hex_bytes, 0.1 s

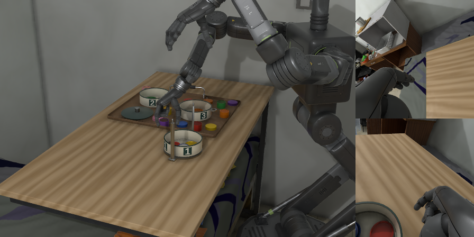R -35 743 1625, 6 95 -31, -99 1 -14, 40, tips 15 9 124, 15 84 125, 6 44 74, -10 41 65, -21 39 59. L 38 340 1290, 0 100 0, 100 0 8, 96, tips 15 12 123, 21 -106 124, 4 -106 125, -13 -107 122, -28 -104 102. Base. Camera 832, 0 41 91, 100 -1 0

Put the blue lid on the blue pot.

7167877C28067FD7E894B8008008008008008008008008008008008008008008008058007FE800800800000800800800800800800800800800800800800800800800800800800
